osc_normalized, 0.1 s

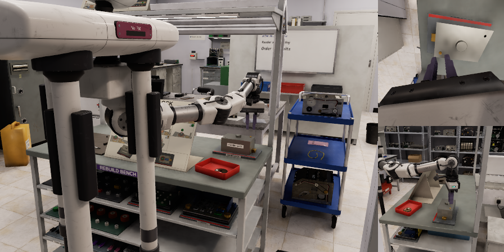R 874 -274 132, 0 -1 -100, -32 95 -1, 19. Base. Camera -595 -588 514, 89 38 -25, 40 -92 1

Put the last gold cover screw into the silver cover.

[0.004, 0.040, 0.075, 0.001, 0.000, 0.262, 0.61, 0.000, 0.000, 0.000]
